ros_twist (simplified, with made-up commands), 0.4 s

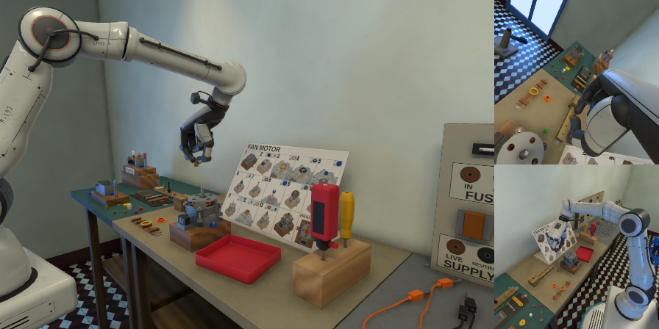R 587 -83 211, 2 4 -100, 14 99 4, 0, tips 24 51 154, 26 81 157, 9 62 94, -14 59 84, -30 58 76. Base. Camera -80 -742 366, 81 56 -17, 57 -82 -1

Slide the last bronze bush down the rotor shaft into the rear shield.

twist: {linear: {x: -0.115, y: -0.156, z: -0.033}, angular: {x: -0.01, y: 0.01, z: -0.15}}
gripper: {position: 0.000}
thumb: {thumb_x: 0.000, thumb_y: 0.000, thumb_z: 0.000}
index: {index_x: 0.000, index_y: 0.000, index_z: 0.000}
middle: {middle_x: 0.000, middle_y: 0.000, middle_z: 0.000}
ring: {ring_x: 0.000, ring_y: 0.000, ring_z: 0.000}
little: {little_x: 0.000, little_y: 0.000, little_z: 0.000}
cmd_vel: {linear: {x: 0.000, y: 0.000}, angular: {z: 0.000}}
